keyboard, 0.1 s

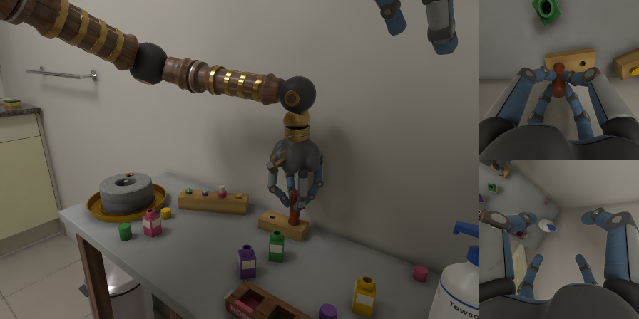R 261 -52 383, 43 87 26, 69 -13 -71, 120, tips 0 -70 179, 70 0 179, 0 70 179, -70 0 179. L 150 366 691, 7 99 8, -99 8 -10, 21, tips 0 20 178, 22 0 179, 0 -21 178, -19 0 178. Camera 469, 0 34 94, 100 -1 0

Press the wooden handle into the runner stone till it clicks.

R> x1 L> a1 r10 w1 x15
